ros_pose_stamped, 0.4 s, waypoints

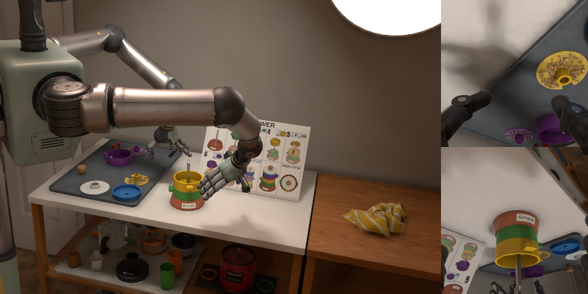R 604 -85 168, -4 54 -84, -100 -7 0, 126, tips 0 -75 145, 23 74 147, 0 74 147, -23 74 147. L 568 285 135, 7 32 -94, -98 21 0, 57, tips 0 45 145, 23 -103 129, 0 -30 147, -23 -103 129. Base. Camera -217 -1292 937, 51 76 -39, 84 -53 6
right_pose: {position: {x: 0.6045, y: -0.0853, z: 0.1676}, orientation: {x: -0.702, y: 0.654, z: 0.207, w: 0.195}}
right_gripper: {position: 0.1261}
right_thumb: {thumb_x: 0.0000, thumb_y: -0.0753, thumb_z: 0.1451}
right_index: {index_x: 0.0230, index_y: 0.0737, index_z: 0.1467}
right_middle: {middle_x: 0.0000, middle_y: 0.0737, middle_z: 0.1467}
right_ring: {ring_x: -0.0230, ring_y: 0.0737, ring_z: 0.1467}
left_pose: {position: {x: 0.5682, y: 0.2847, z: 0.1354}, orientation: {x: -0.621, y: 0.765, z: 0.106, w: 0.129}}
left_gripper: {position: 0.0568}
left_thumb: {thumb_x: 0.0000, thumb_y: 0.0448, thumb_z: 0.1448}
left_index: {index_x: 0.0230, index_y: -0.1026, index_z: 0.1292}
left_middle: {middle_x: 0.0000, middle_y: -0.0297, middle_z: 0.1466}
left_ring: {ring_x: -0.0230, ring_y: -0.1026, ring_z: 0.1292}
base: {forward: 0.0000, left: 0.0000, turn_left: 0.000}

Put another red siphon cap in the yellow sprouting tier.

right_pose: {position: {x: 0.6043, y: -0.0841, z: 0.1679}, orientation: {x: -0.702, y: 0.654, z: 0.206, w: 0.194}}
right_index: {index_x: 0.0230, index_y: 0.0736, index_z: 0.1468}
right_middle: {middle_x: 0.0000, middle_y: 0.0736, middle_z: 0.1468}
right_ring: {ring_x: -0.0230, ring_y: 0.0736, ring_z: 0.1468}
left_pose: {position: {x: 0.5556, y: 0.3830, z: 0.1252}, orientation: {x: -0.579, y: 0.802, z: 0.087, w: 0.118}}
left_gripper: {position: 0.0333}
left_thumb: {thumb_x: 0.0000, thumb_y: 0.0285, thumb_z: 0.1449}
left_index: {index_x: 0.0230, index_y: -0.1024, index_z: 0.1293}
left_middle: {middle_x: 0.0000, middle_y: -0.0206, middle_z: 0.1465}
left_ring: {ring_x: -0.0230, ring_y: -0.1027, ring_z: 0.1294}
base: {forward: 0.0002, left: 0.0000, turn_left: 0.000}
